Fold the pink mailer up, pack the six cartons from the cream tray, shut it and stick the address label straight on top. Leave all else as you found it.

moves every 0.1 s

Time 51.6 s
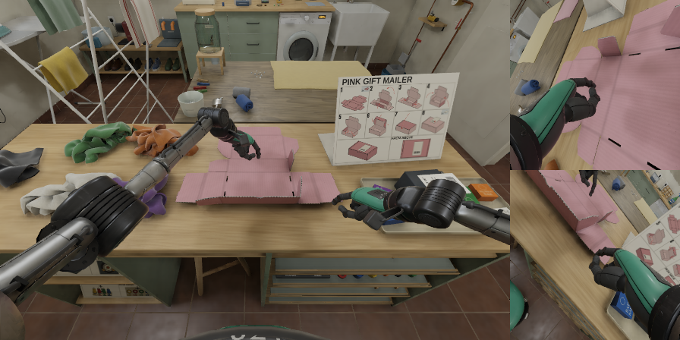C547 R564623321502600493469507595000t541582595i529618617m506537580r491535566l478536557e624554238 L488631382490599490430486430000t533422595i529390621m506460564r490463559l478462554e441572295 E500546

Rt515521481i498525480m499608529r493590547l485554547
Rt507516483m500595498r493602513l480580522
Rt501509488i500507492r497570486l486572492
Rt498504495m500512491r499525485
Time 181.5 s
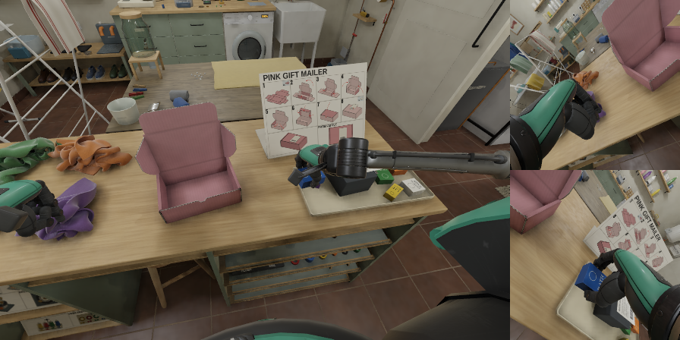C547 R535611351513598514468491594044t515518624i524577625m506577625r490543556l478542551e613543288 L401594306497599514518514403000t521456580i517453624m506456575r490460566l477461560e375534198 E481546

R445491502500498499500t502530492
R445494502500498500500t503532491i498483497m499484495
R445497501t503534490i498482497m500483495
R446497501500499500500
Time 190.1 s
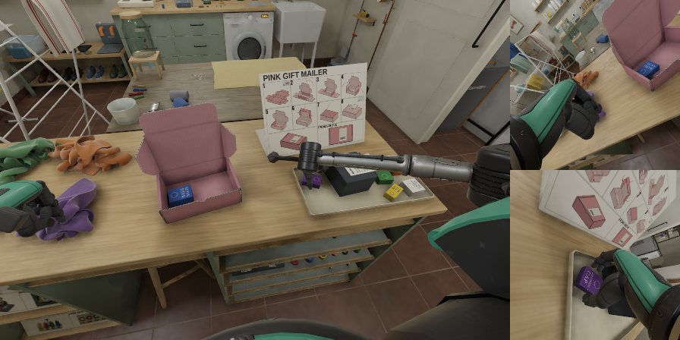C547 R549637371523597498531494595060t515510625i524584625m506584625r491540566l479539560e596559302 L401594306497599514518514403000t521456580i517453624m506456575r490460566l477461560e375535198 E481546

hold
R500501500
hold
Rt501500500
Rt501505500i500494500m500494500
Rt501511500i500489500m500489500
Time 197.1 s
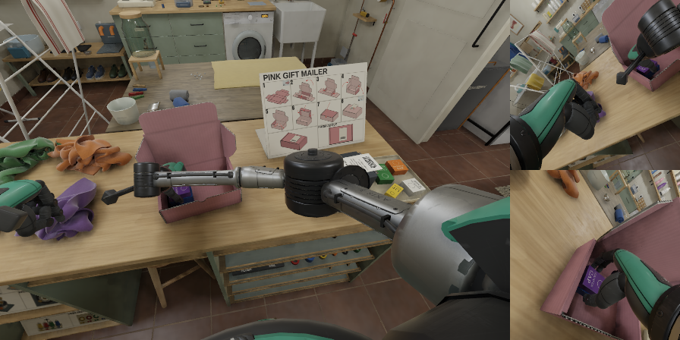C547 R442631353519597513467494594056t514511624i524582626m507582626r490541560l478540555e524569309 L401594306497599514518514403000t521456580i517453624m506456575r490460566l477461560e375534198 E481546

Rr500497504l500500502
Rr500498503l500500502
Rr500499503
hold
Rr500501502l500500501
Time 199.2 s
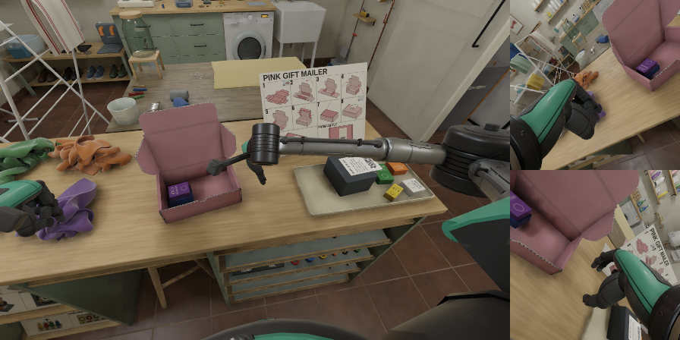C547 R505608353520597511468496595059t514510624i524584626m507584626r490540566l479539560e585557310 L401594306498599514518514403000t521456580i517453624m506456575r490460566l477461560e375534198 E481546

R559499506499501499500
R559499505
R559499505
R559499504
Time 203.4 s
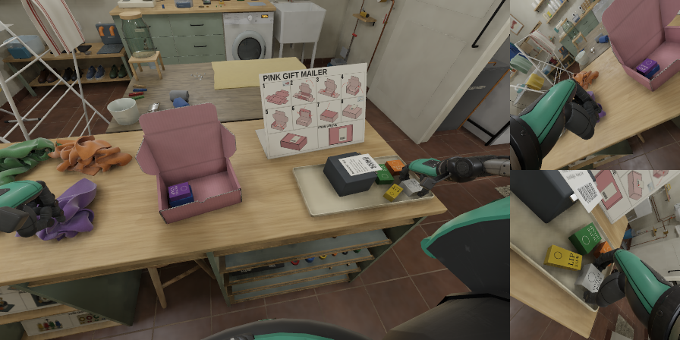C547 R632637362526597502473505596047t515515625i524577626m507577626r490540566l479539560e620534275 L401594306497599514518514403000t521456580i517453624m506456575r490460566l477461560e375535198 E481546

Rt501523495i499491498m499490496r500500497l500500498
Rt504538489i498485497m499484495l501500497
Rt504539487i498481496m499481494r500500497
Rt504539486i498478495m499478493r500500497l501501497
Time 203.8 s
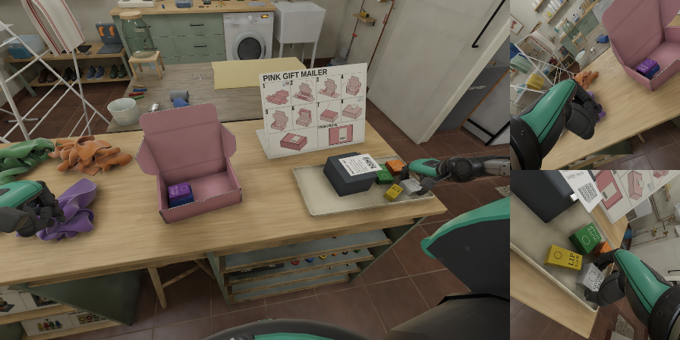C547 R632637362526597502473505596043t515519624i523578625m506577625r490540562l479539557e620534275 L401594306497599514518514403000t521456580i517453624m506456575r490460566l477461560e375535198 E481546

Rr500500497
Rr500500497l500500498
Rt503537487m500479494r500500497l500500498
Rt503534488i499481496m500481494l500500498
R500490500t502530491i499483497m500483495r500501498l500501498
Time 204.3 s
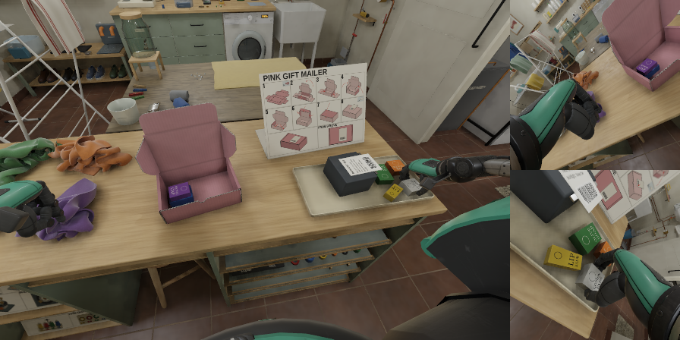C547 R632637362526597502473505596042t516520624i524577625m506576625r491540559l479540553e620534275 L401594306497599514518514403000t521456580i517453624m506456575r490460566l477461560e375535198 E481546

R500474500t501527493i499485498m500485496
R496457500t501525493i498486497m499486496r499501499l500501499
R489449499500499500500t501524495i498487498r499501499l500501499e506481475
R477452498500498500500t502522495i499488498m499487497e504482478
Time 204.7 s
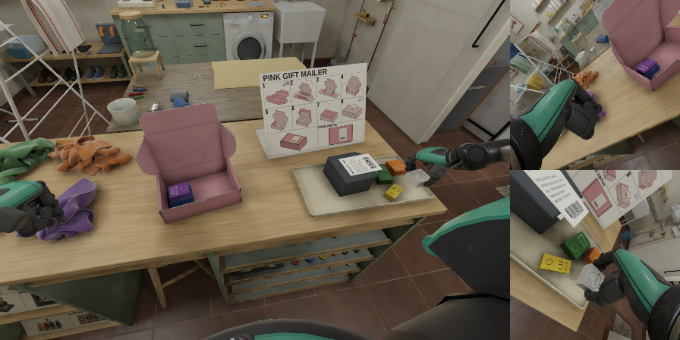C547 R630623362526596503473505596043t515519624i523576625m506576625r490541557l479541552e622528268 L401594306497599513518514403000t521456580i517453624m506456575r490460566l477461560e375535198 E481546

R463461497499497500500t502524494r500501499l500501499e502485483
R452473496t502526494r500502499e501489489
R446480497500498500500t502529493i499486498m500486496e501496493
R443487496t503532491i498485497m500484495
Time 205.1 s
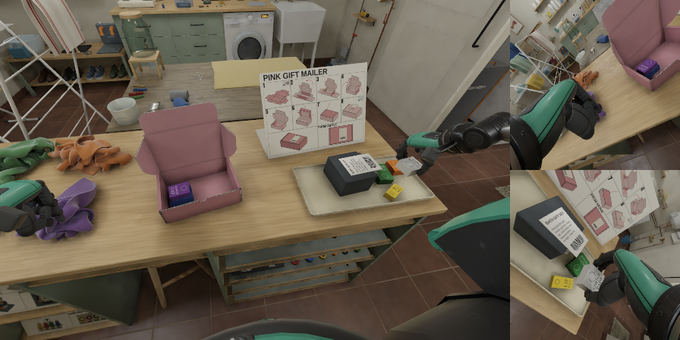C547 R613610361527596503470505595043t515518624i524576625m506576625r490543556l478542551e622523263 L401594306497599514518514403000t521456580i517453624m506456575r490460566l477461560e375534198 E481546

R442493495i498484497
R442495495499499501500t502531491
R442497496i499485497
R442498496499498500500
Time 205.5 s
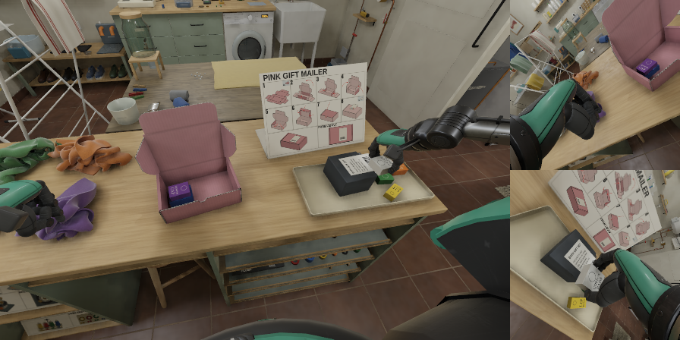C547 R590608359526596503469505595042t515519624i524576625m507576625r490543556l478542551e622525266 L401594306497599514518514403000t521456580i517453624m506456575r490460566l477461560e375535198 E481546

R442499496t503529492
R442499496500499500500
R442499496500499501500t503528493i498487498m499486496
R442500495t502527493
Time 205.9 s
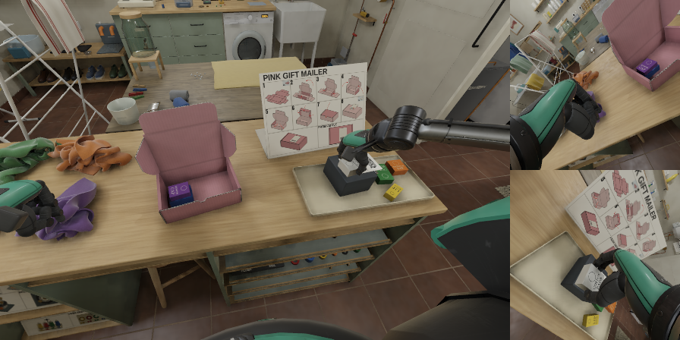C547 R567607358526596504467505594042t515519624i524576625m507576625r490543556l478542551e620532275 L401594306497599514518514403000t521456580i517453624m506456575r490460566l477461560e375534198 E481546

R442500495500499500500
R442500495t502526493i499487497
R442501496500499500500
R442501496e472525537
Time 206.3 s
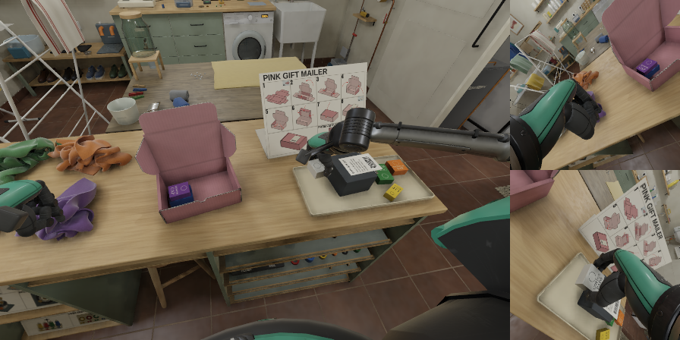C547 R544607356526596504467505594043t515518624i523576625m506576625r490543556l478542551e613542289 L401594306497599514518514403000t521456580i517453624m506456575r490460566l477461560e375534198 E481546

R442501496500498500500
R443500496t502528493i499486498
R442501495
R442501495500499500500t502529492i499486497m500485496
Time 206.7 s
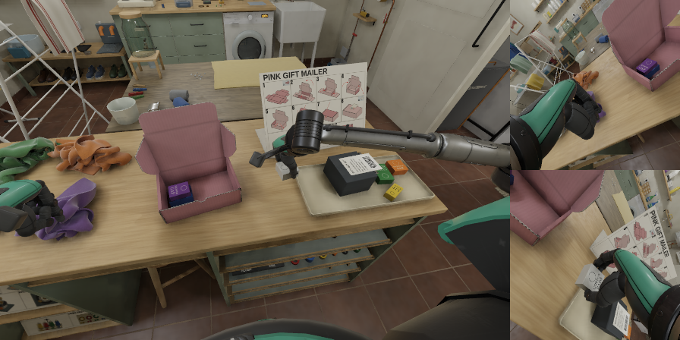C547 R521608354526596504465505594043t515519624i524576626m506576625r490543556l478542551e598552303 L401594306497599514518514403000t521456580i517453624m506456575r490460566l477461560e375534198 E481546

R442501495
R443501494501498500500t502528493m500486496e452515524
R443502491e451512521
R444504492e450511517
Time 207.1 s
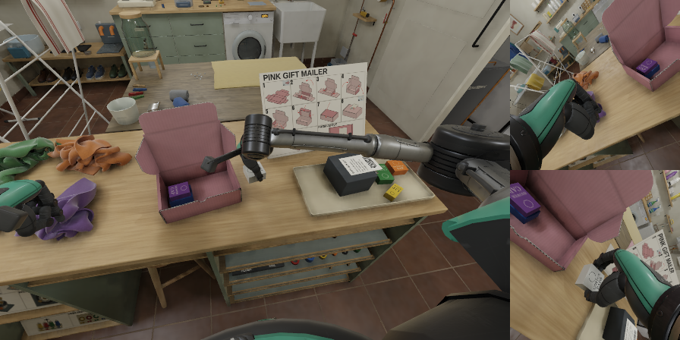C547 R498608352526596505463505593043t515519624i524576625m507576625r490543556l478542551e579559313 L401594306497599514518514403000t521456580i517453624m506456575r490460566l477461560e375534198 E481546

R444508496500499501500e448513512
R449511508500498500500e451509509
R456516524e455505506
R470514528
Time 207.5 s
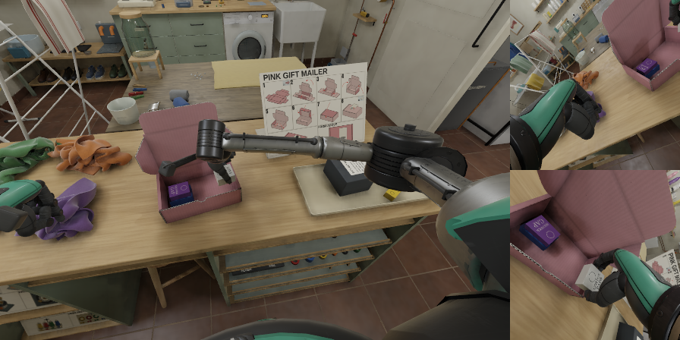C547 R477613355527596505462506592043t515518624i524576625m507576625r490543556l478542551e559562317 L401594306497599514518514403000t521456580i517453624m506456575r490460566l477461560e375534198 E481546

R486508517
hold
hold
hold
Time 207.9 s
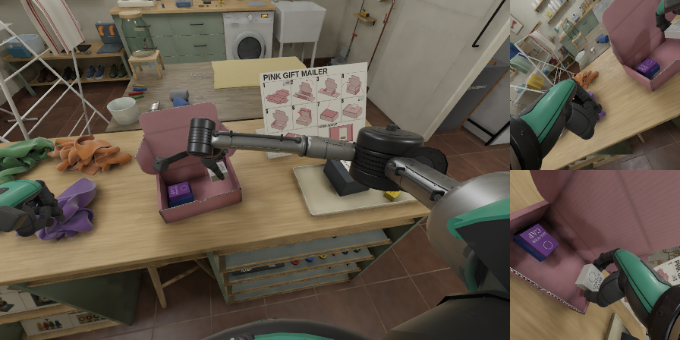C547 R473615359526596505462505592043t515518624i524576625m507576625r490543556l478542551e555563317 L401594306497599514518514403000t521456580i517453624m506456575r490460566l477461560e375534198 E481546

hold
R500500501
R498506505500501501500
R495516511500503501500
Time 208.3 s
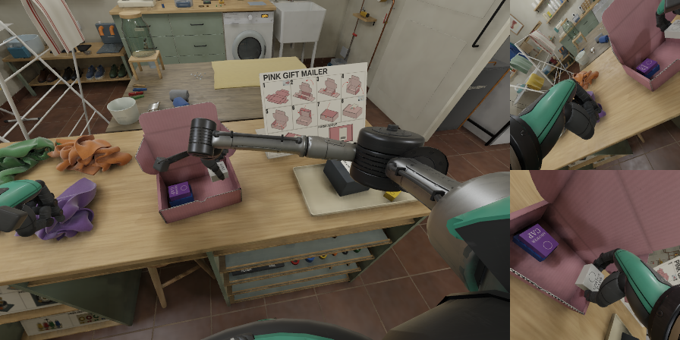C547 R473615360526596505462505592043t515518624i524576625m507576625r490543556l478542551e555563317 L401594306497599514518514403000t521456580i517453624m506456575r490460566l477461560e375534198 E481546

R494527512500504500500
R495532507500504500500
R498534502
R500532500
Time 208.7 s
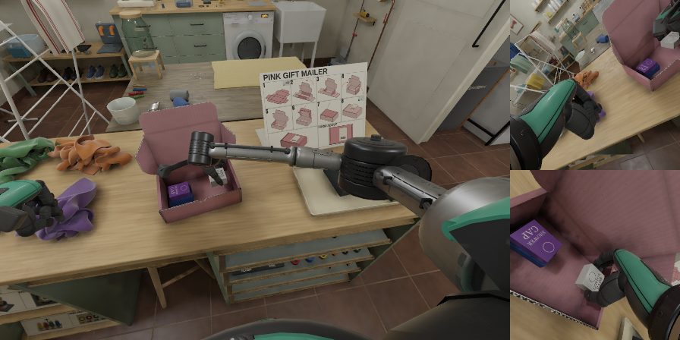C547 R472627363526596504467506594043t515518624i524576625m507576625r490543556l478542551e550567315 L401594306497599514518514403000t521456580i517453624m506456575r490460566l477461560e375534198 E481546

R500526500t503528493i499487498m499486496
R500519500
R500511500
hold
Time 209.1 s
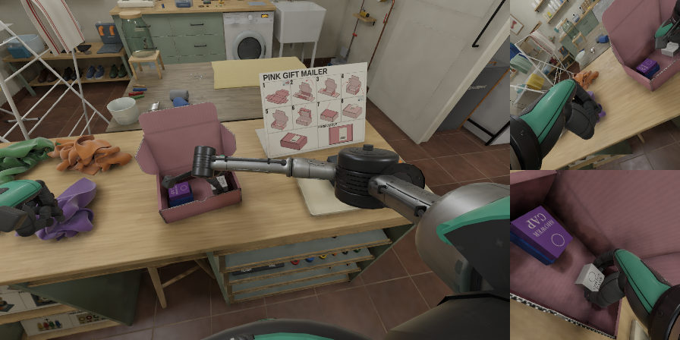C547 R471636363526597504467505594043t515518624i524576625m506576625r490543556l478542551e548570313 L401594306497599514518514403000t521456580i517453624m506456575r490460566l477461560e375534198 E481546

hold
hold
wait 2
R501500500
hold
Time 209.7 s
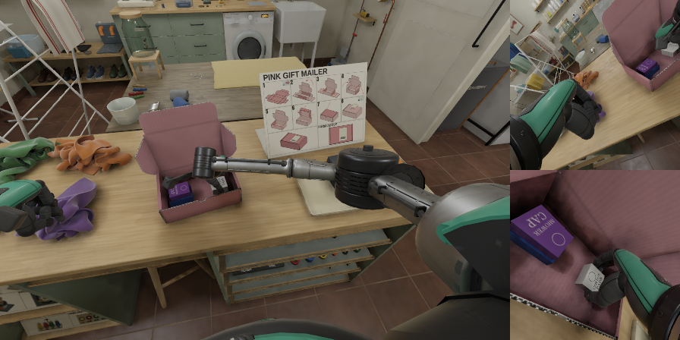C547 R472636363526597504466505594043t515518624i524576625m506576625r490543556l478542551e548571313 L401594306497599514518514403000t521456580i517453624m506456575r490460566l477461560e375534198 E481546

hold
R500499500
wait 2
Rt501514497i499493499m500493498
Rt500499500i500499500m500499500
Ri500501500m500501500
Rt500499500i500502500m500502500
Rt500499500i500503500m500502500
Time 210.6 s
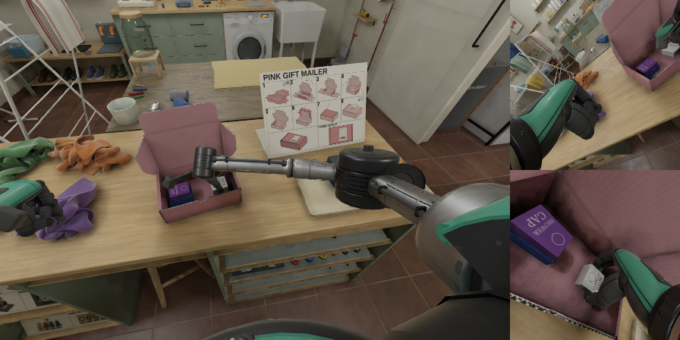C547 R472636363526597504466505594047t515515624i524578625m506578626r490543556l478542551e548571313 L401594306497599514518514403000t521456580i517453624m506456575r490460566l477461560e375534198 E481546

Ri500503500m500503500
Rt500492500i500507500m500507500r500499504l500499503
Rt500494500i500505500m500506500
Ri500503500m500503500r500498507l501498506
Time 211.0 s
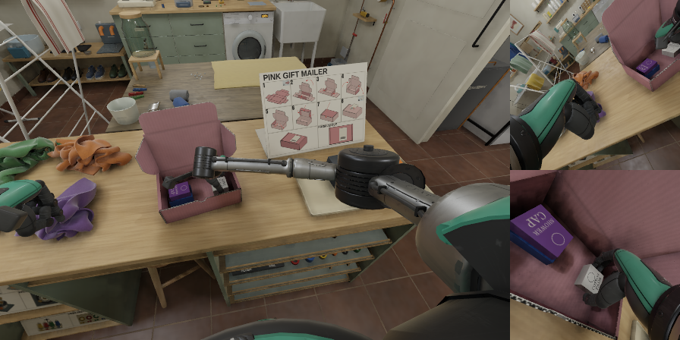C547 R472636363526597504466505594059t515510625i524584626m506584626r490542559l478541553e548571313 L401594306497599514518514403000t521456580i517453624m506456575r490460566l477461560e375534198 E481546

Rl500499503
Rr500501503l500500503
Rr500500502l500500502
Rt500501500r500500502
Rr500499502
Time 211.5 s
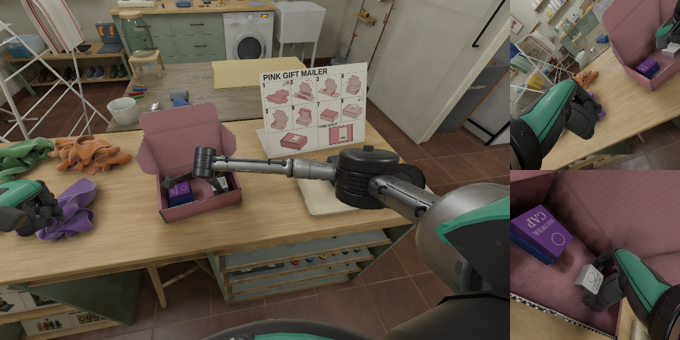C547 R472636363526597504466505594060t515509624i524584625m506584626r490541565l478540558e548571313 L401594306497599514518514403000t521456580i517453624m506456575r490460566l477461560e375534198 E481546

Rl501500501
R500496500t500497500i500503500m500503500
R500477500t500494500i500506500m500506500e503489506
R501456499500501500500l500499501e506482510
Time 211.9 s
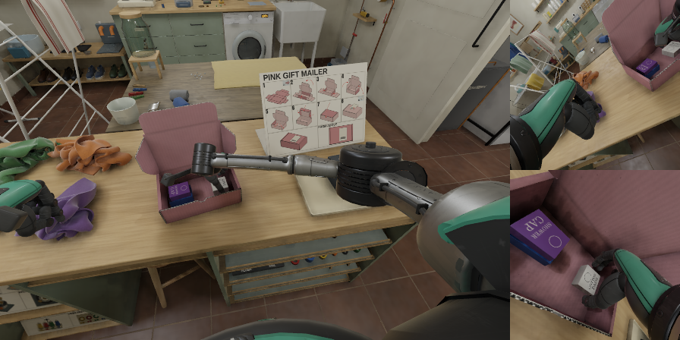C547 R472630363525597504467505594068t515506625i524589626m506588626r490541566l479540559e549569314 L401594306497599514518514403000t521456580i517453624m506456575r490460566l477461560e375535198 E481546

R503445494501504500500e509481510
R509448487501508501500e511485507
R520457478501510501500
R532469472501512501500
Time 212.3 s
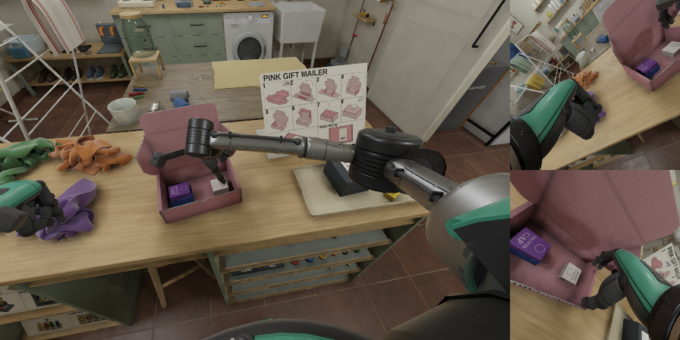C547 R477612357524597503476502597071t515504624i524590626m506590626r490541566l479539560e554563317 L401594306498599514518514403000t521456580i517453624m506456575r490460566l477461560e375535198 E481546

R545483476500512501500
R553490486500510501500
R558496498500509501500
R559498504500508500500e550491488
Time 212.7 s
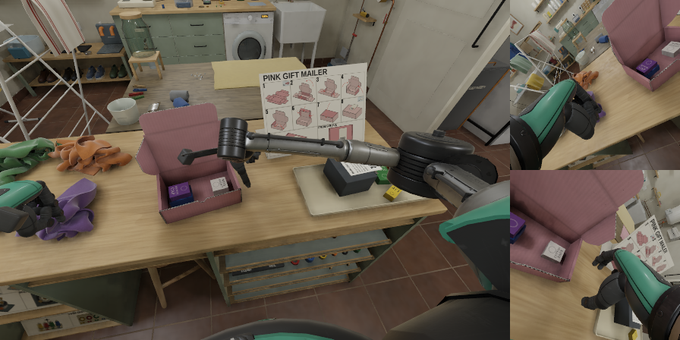C547 R497608352522598501490501599071t515504624i524590626m506590626r490541566l479539560e571563314 L401594306498599514518514403000t521456580i517453624m506456575r490460566l477461560e375535198 E481546

R559500506500507500500e549487485
R558499504500507500500e549485482
R558499503501507501500
R558499503501507501500
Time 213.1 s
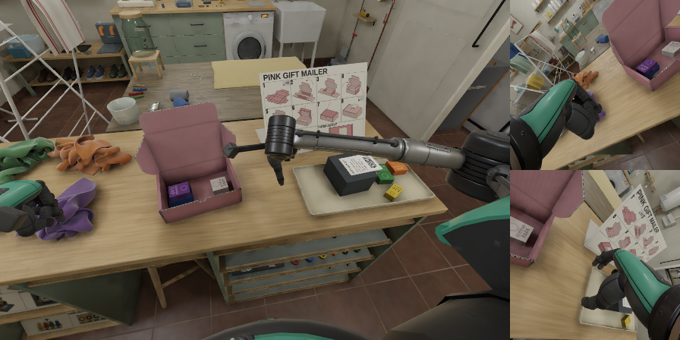C547 R520608354521598501499500600071t515504624i524590626m506590626r490541566l479539560e591557307 L401594306498599514518514403000t521456580i517453624m506456575r490460566l477461560e375534198 E481546

R559499503500507501500
R559499503500507501500
R558499503501508501500
R557499503501508501500
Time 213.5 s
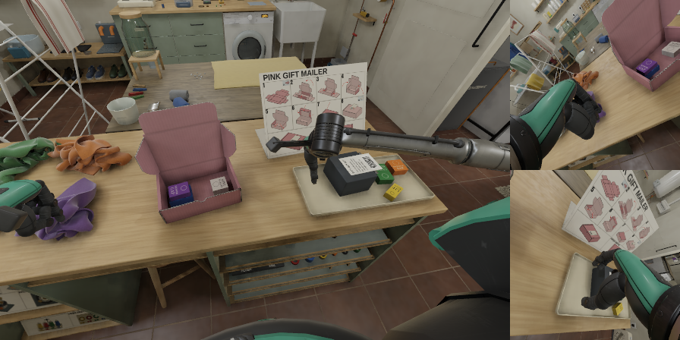C547 R543607355519598499509499600071t515504624i524590626m506590626r490541566l479539560e607549295 L401594306497599514518514403000t521456580i517453624m506456575r490460566l477461560e375534198 E481546

R558500503501509501500
R558499503501509501500
R558499503501510501500
R558500503501511501500
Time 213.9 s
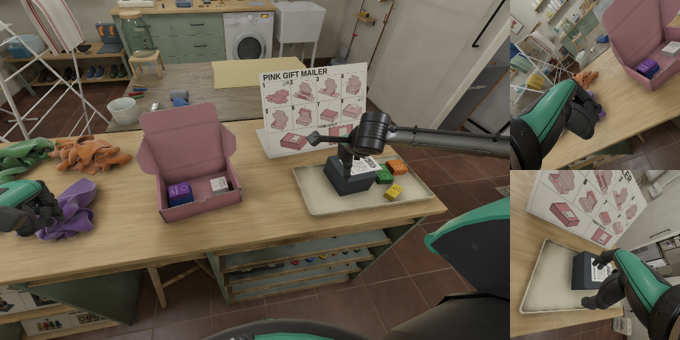C547 R567607356518598498522498597071t515504624i524590626m506590626r490541566l479539560e617538282 L401594306497599514518514403000t521456580i517453624m506456575r490460566l477461560e375534198 E481546

R558501503501512501500
R558502503501512502500
R558503502502514502500
R558505503502515502500
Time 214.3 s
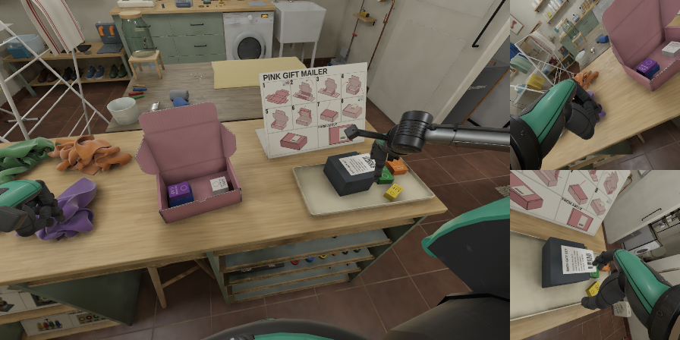C547 R590608357515599498539496592071t515504624i524590626m506590626r490541566l479539560e621528273 L401594306497599514518514403000t521456580i517453624m506456575r490460566l477461560e375534198 E481546

R555508502502517503500e503493488
R551510503502519503500
R541513502503520503500
R532518501502520502500
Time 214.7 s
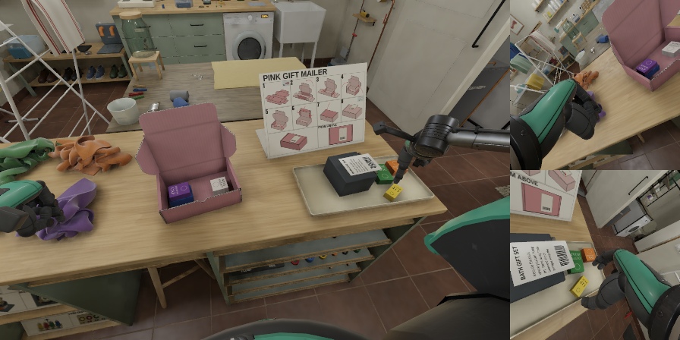C547 R608613358509600497562496579071t515504624i524590626m506590626r490541566l479539560e621527270 L401594306497599514518514403000t521456580i517453624m506456575r490460566l477461560e375535198 E481546

R520522501503520502500
R512523501502519502500
R506516500502513502500
hold
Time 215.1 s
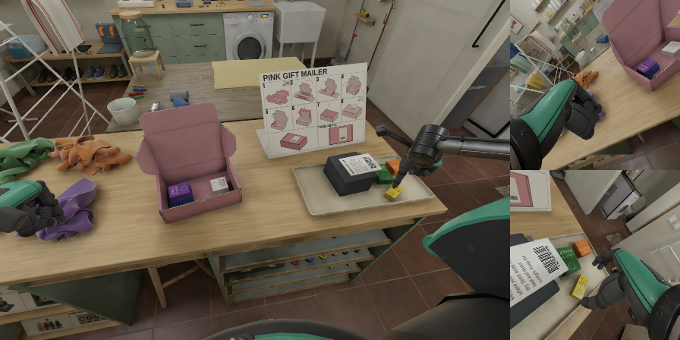C547 R613621358505600499577497563071t515504624i524590626m506590626r490541566l479539560e620531274 L401594306497599513518514403000t521456580i517453624m506456575r490460566l477461560e375535198 E481546

hold
hold
hold
R502515498
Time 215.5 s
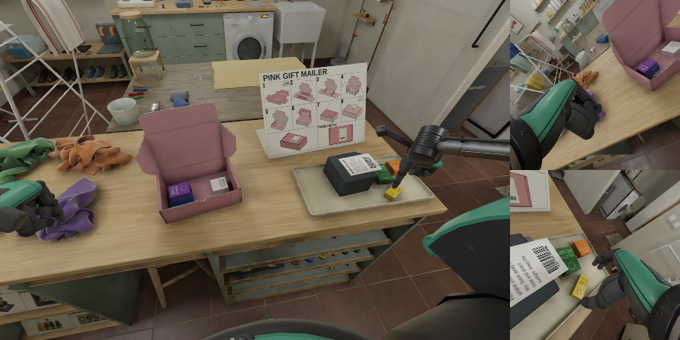C547 R613621358506600499577496563071t515504624i524590626m506590626r490541566l479539560e620531274 L401594306497599514518514403000t521456580i517453624m506456575r490460566l477461560e375535198 E481546

R504529497
R504534496
R502528498
R501523499
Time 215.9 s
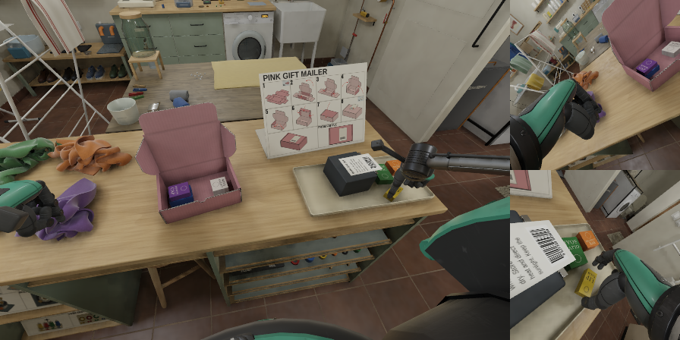C547 R614633357505600499577497563071t515504624i524590626m506590626r490541566l479539560e619535277 L401594306497599514518514403000t521456580i517453624m506456575r490460566l477461560e375535198 E481546

R501519499
R500511500
hold
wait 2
Rt500505500i500495500m500494500
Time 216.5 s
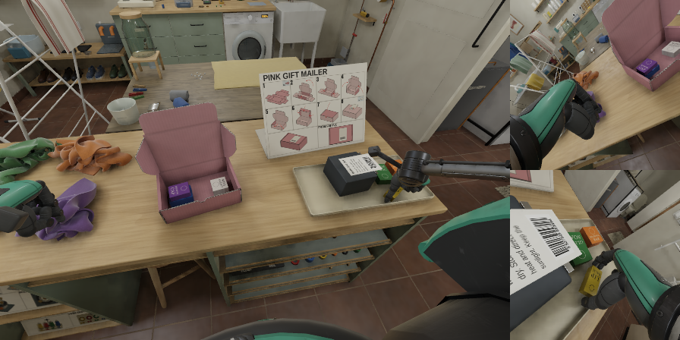C547 R614637357506600499577496563071t515504624i524590626m506590626r490541566l479539560e618538279 L401594306497599514518514403000t521456580i517453624m506456575r490460566l477461560e375535198 E481546

Rt500511500i500489500m500489500
Rt500512500i500488500m500488500
Rt500504500i500498500m500498499
Rt501519498i499494500m500493498r500500498l500501498
